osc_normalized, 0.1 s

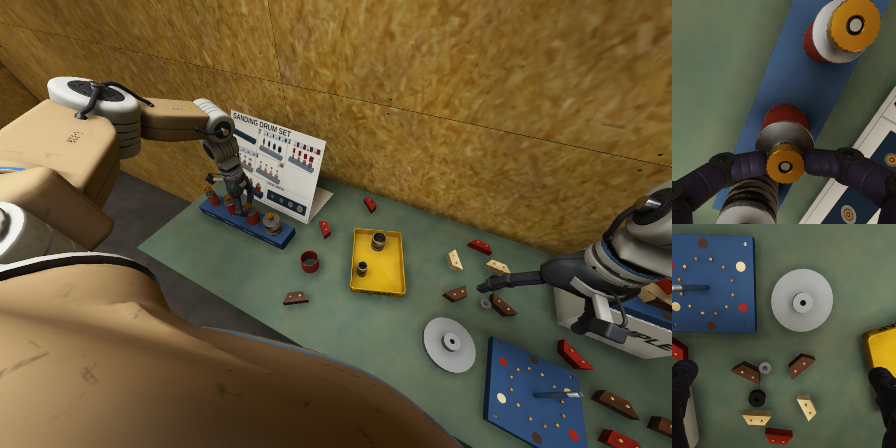R 356 -201 262, 0 0 -100, 0 100 0, 126, tips 0 -74 146, 0 74 147. L 393 533 100, -1 0 -100, 89 45 -1, 21, tips 0 20 129, 0 -17 130. Base. Head 28 51. Camera 83 38 658, 55 29 -78, 47 -88 0

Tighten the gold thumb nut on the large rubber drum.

[0.000, 0.000, 0.000, 0.000, 0.000, 0.000, -1.00, 0.000, 0.000, 0.000, 0.000, 0.000, 0.000, 0.002, 0.001, 0.000, 0.002, 0.000, -0.337, 0.90, 0.000, 0.000, 0.000, 0.000, 0.000, 0.000, 0.000, 0.000, 0.000, 0.000, 0.000]
